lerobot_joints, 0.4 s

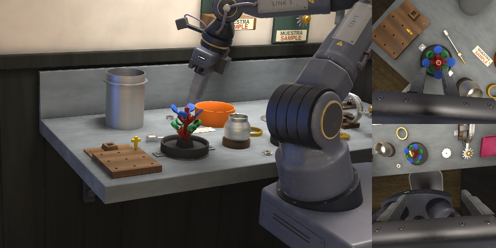R joints -35 0 3 95 -16 98 37, 307 -134 327, 0 0 -100, 0 -100 0, 110. L joints -72 70 -110 118 54 64 -13, 406 237 144, 23 18 -96, 63 -78 0, 31. Torso joints 502. Base. Camera -792 911 499, 84 -46 -29, -46 -88 6
{"right_j1.pos": -34.8, "right_j2.pos": -0.4, "right_j3.pos": 2.6, "right_j4.pos": 94.9, "right_j5.pos": -16.0, "right_j6.pos": 97.6, "right_j7.pos": 36.9, "right_grip.pos": 100, "left_j1.pos": -72.0, "left_j2.pos": 69.8, "left_j3.pos": -109.6, "left_j4.pos": 117.9, "left_j5.pos": 54.4, "left_j6.pos": 64.4, "left_j7.pos": -13.0, "left_grip.pos": 28, "t1.pos": 501.6, "forward.pos": 0.0, "left.pos": 0.0, "turn_left.pos": 0.0}

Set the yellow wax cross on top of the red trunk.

{"right_j1.pos": -34.7, "right_j2.pos": -0.4, "right_j3.pos": 2.5, "right_j4.pos": 95.1, "right_j5.pos": -16.0, "right_j6.pos": 97.5, "right_j7.pos": 36.9, "right_grip.pos": 100, "left_j1.pos": -59.2, "left_j2.pos": 57.5, "left_j3.pos": -103.9, "left_j4.pos": 111.1, "left_j5.pos": 49.3, "left_j6.pos": 64.1, "left_j7.pos": -32.3, "left_grip.pos": 28, "t1.pos": 502.2, "forward.pos": 0.0, "left.pos": 0.1, "turn_left.pos": 0.0}
